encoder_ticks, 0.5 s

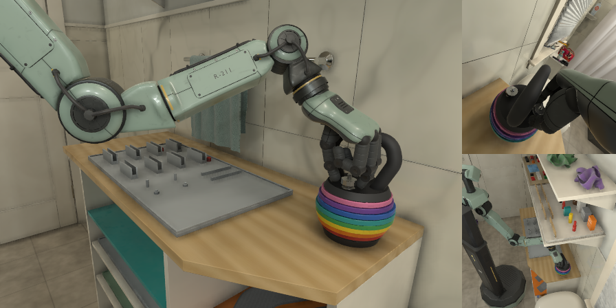R joints 70 30 84 -24 -84 51, 249 -660 137, 12 -7 -99, -53 -85 0, 16, tips 20 32 149, 20 81 150, 8 53 89, -13 48 79. Torso joints 642. Base. Camera -331 -515 345, 95 13 -29, 14 -99 1
2847,2384,3001,1777,1095,2625,16,20,32,149,20,81,150,8,53,89,-13,48,79,642,0,0,2048

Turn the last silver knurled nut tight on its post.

2873,2374,3015,1786,1098,2604,15,20,32,149,20,79,150,8,53,89,-13,48,79,642,0,0,2048
